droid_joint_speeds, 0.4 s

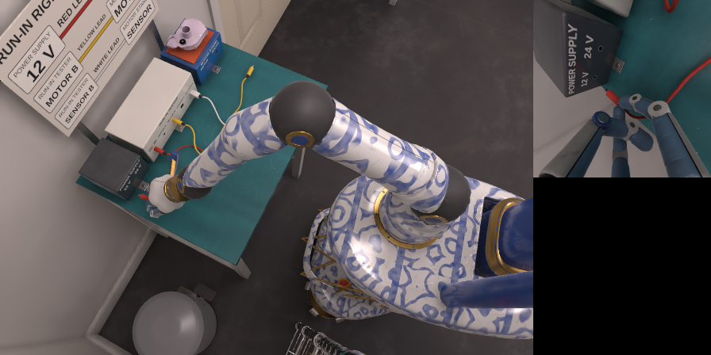R joints -2 47 13 102 54 -9 147, 671 122 49, 59 11 -80, -79 30 -54, 14, tips 0 28 101, 8 -1 144, -8 -1 144. Torso joints 540. Base. Camera 291 287 1021, 11 -30 -95, -96 -29 -2

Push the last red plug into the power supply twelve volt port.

[0.00, 0.06, 0.00, -0.09, 0.00, -0.06, 0.00, 1.00, 0.000, 0.000, 0.000, 0.000, 0.000, 0.000, 0.000, 0.000, 0.000, 0.000, 0.000, 0.000, 0.000]
